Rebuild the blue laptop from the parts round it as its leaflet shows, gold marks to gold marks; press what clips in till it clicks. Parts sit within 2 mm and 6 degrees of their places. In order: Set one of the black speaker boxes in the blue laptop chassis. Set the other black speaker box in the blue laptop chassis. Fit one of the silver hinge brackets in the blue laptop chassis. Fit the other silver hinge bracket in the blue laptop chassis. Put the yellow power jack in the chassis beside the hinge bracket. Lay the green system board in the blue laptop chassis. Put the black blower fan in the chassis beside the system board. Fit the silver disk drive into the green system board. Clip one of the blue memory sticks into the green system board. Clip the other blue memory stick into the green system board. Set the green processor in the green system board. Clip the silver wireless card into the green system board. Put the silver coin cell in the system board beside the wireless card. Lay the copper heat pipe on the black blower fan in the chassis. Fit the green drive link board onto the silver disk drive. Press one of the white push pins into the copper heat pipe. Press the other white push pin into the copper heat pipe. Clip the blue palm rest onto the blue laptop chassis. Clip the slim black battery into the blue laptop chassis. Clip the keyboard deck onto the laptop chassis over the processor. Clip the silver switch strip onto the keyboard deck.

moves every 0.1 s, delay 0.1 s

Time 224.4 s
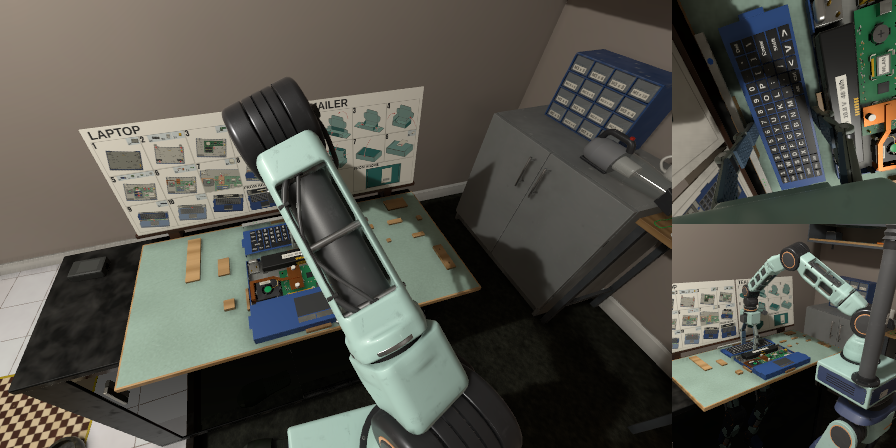C546 R474658398501600500528499404091e488540326

hold
R500498500
R500494500
R501486496
R503479488
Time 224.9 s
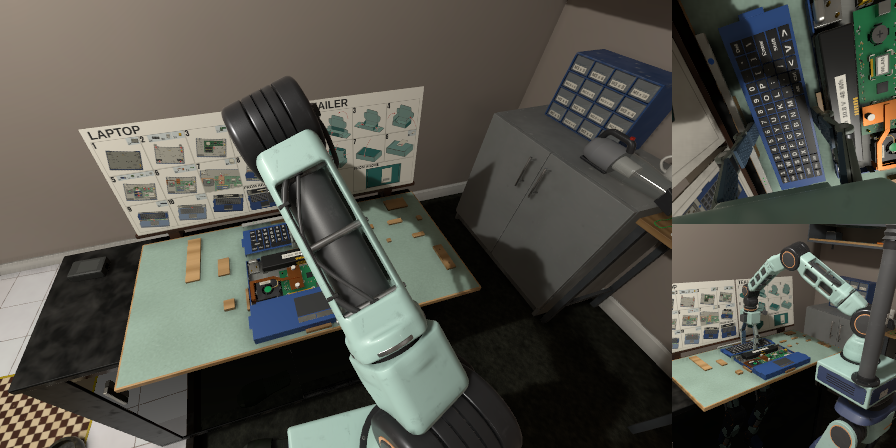C546 R474657398501600500528499404091e488539326

R507478477
R510482466
R511489460
R513495457
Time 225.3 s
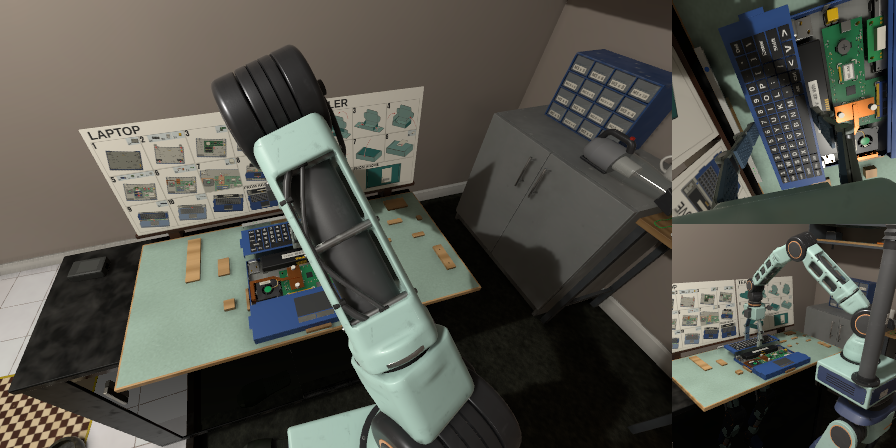C546 R476649389500600500528500404091e490529318

R513498456
R513499456
R512500460
R510501466
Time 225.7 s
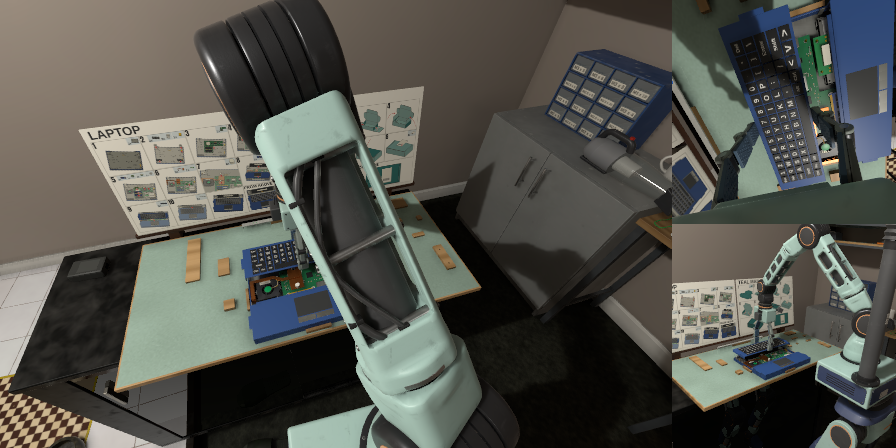C546 R482648370500600500528500404091e494518307

R507503476
R504506485
R502506493
R501505498
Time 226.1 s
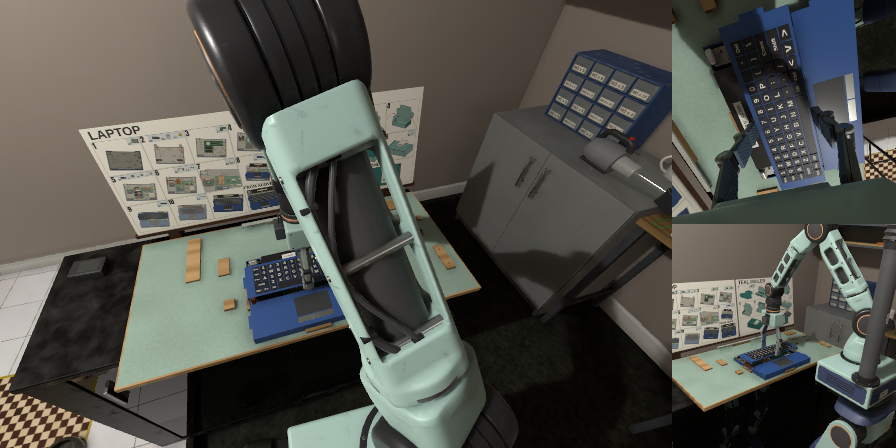C546 R485649359501600500528500404091e496514302

hold
hold
hold
hold
hold
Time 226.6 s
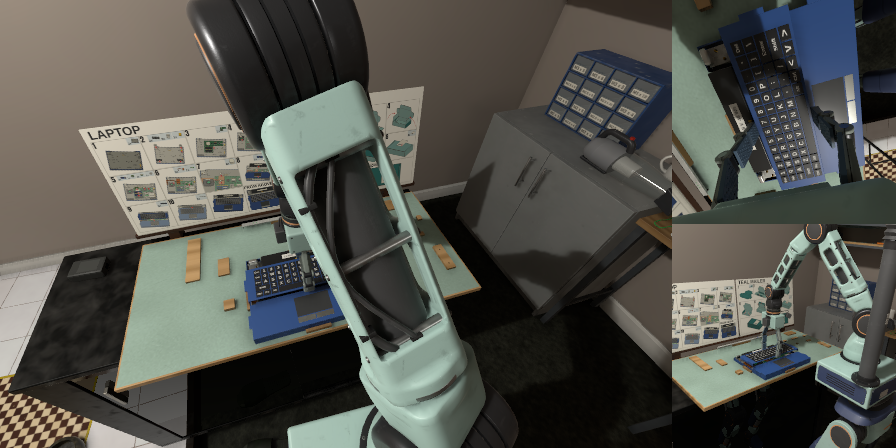C546 R485651358501600500528499404091e496514302

hold
R500502500
R500504500500499500500
R500504500
R500503500
R500502500
